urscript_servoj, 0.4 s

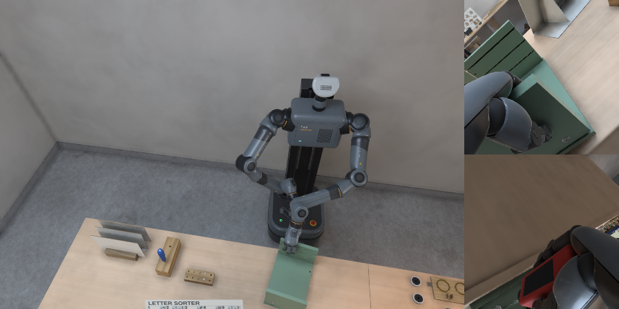R joints 57 42 -125 103 -44 -74 24, 462 -76 40, 97 -22 -4, 17 85 -49, 35, tips 7 21 122, 25 69 125, 6 75 125, -14 67 122. L joints 60 12 -71 71 27 -63 66, 637 -115 110, 0 0 -100, -97 22 0, 10, tips 17 -41 123, 25 -68 125, 6 -68 124, -15 -68 121. Torso joints 685. Base. Camera 1434 -253 1778, -64 -10 -77, -12 99 -4
servoj([0.9938, 0.7252, -2.1836, 1.7938, -0.7706, -1.2830, 0.4218]) # right
rq_move(163) # right
set_thumb([0.007, 0.021, 0.122]) # right
set_index([0.025, 0.069, 0.125]) # right
set_middle([0.006, 0.075, 0.125]) # right
set_ring([-0.014, 0.067, 0.122]) # right
servoj([1.0427, 0.2161, -1.2442, 1.2336, 0.4699, -1.0960, 1.1448]) # left
rq_move(228) # left
set_thumb([0.017, -0.041, 0.123]) # left
set_index([0.025, -0.068, 0.125]) # left
set_middle([0.006, -0.068, 0.124]) # left
set_ring([-0.015, -0.068, 0.121]) # left
set_torso([0.685])
set_base([0.000, 0.000, 0.0000])

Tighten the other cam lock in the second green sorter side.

servoj([0.9958, 0.7272, -2.1828, 1.7914, -0.7702, -1.2763, 0.4266]) # right
rq_move(202) # right
set_thumb([0.018, 0.065, 0.104]) # right
set_index([0.024, 0.041, 0.114]) # right
set_middle([0.006, 0.057, 0.119]) # right
set_ring([-0.014, 0.065, 0.121]) # right
servoj([1.0351, 0.1934, -1.2567, 1.1855, 0.4657, -1.0664, 1.1438]) # left
rq_move(255) # left
set_thumb([0.025, -0.083, 0.094]) # left
set_index([0.023, -0.040, 0.114]) # left
set_middle([0.006, -0.054, 0.119]) # left
set_ring([-0.014, -0.062, 0.119]) # left
